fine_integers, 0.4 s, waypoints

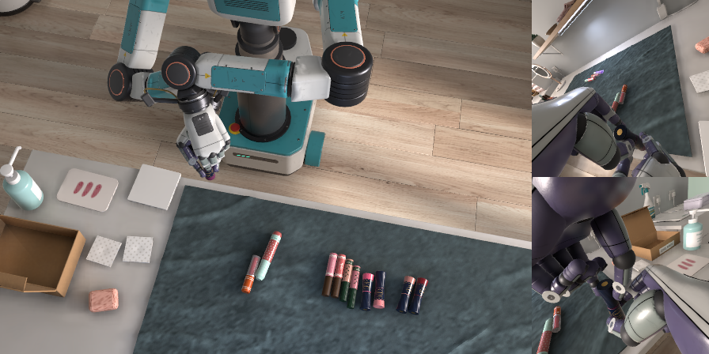R 550 15 103, 63 52 -58, 63 -78 -2, 1, tips 16 31 122, 16 61 122, 7 33 70, -8 29 64, -17 31 56. L 553 19 148, 1 1 -100, -81 -58 -2, 1, tips 16 -31 122, 17 -61 122, 7 -32 70, -8 -29 64, -17 -31 57. Camera 1155 315 1326, -44 -12 -89, -21 98 -3
55029,1524,10337,-24037,-8353,-12254,67,1561,3116,12184,1626,6085,12187,693,3281,7011,-784,2887,6390,-1719,3062,5633,55339,1887,14825,-27766,14314,-48,107,1641,-3075,12179,1662,-6117,12212,693,-3247,6953,-810,-2866,6426,-1708,-3066,5674

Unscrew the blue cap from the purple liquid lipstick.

54976,1650,10186,-24478,-7858,-12351,0,1763,4925,11515,1907,4291,11582,692,3281,7002,-810,2917,6257,-1667,3059,5701,55261,1882,14870,-28572,12735,94,0,1952,-4888,11515,1892,-4398,11691,692,-3253,6932,-864,-2907,6258,-1630,-3067,5767
